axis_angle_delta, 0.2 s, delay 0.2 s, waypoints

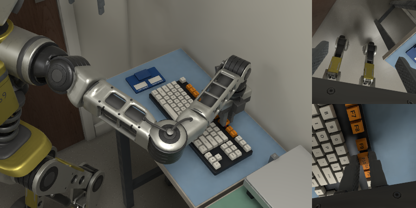R 309 -566 52, 0 0 -100, 88 -47 0, 16. L 404 -3 206, 0 0 -100, 0 -100 0, 110. Base. Camera -493 -780 1025, 58 33 -75, 50 -87 0

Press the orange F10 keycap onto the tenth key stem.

right position: 0.0 -0.1 -1.3; rotation: 0.00 -0.18 -0.98 0.5; gripper: 0.7
left position: 0.0 0.0 0.0
base: 0.0 0.0 0.1
